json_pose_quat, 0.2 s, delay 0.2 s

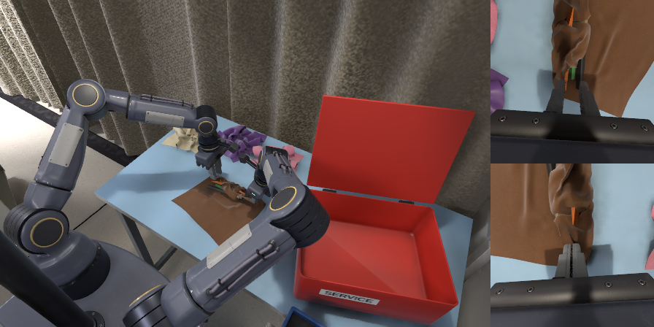R 540 -129 38, 0 26 -97, 100 0 0, 1. L 535 23 78, 1 -9 -100, -100 -1 -1, 21. Base. Camera -18 -448 868, 59 37 -72, 54 -84 0
{"right": {"position": [0.540, -0.129, 0.038], "rotation": [0.090, -0.701, -0.701, -0.092], "gripper": 0.001}, "left": {"position": [0.535, 0.023, 0.078], "rotation": [0.029, 0.711, -0.702, 0.033], "gripper": 0.021}, "base": [0.000, 0.000, 0.000]}

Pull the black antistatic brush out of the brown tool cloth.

{"right": {"gripper": 0.000}, "left": {"position": [0.531, 0.029, 0.071], "rotation": [0.027, 0.714, -0.699, 0.028]}}
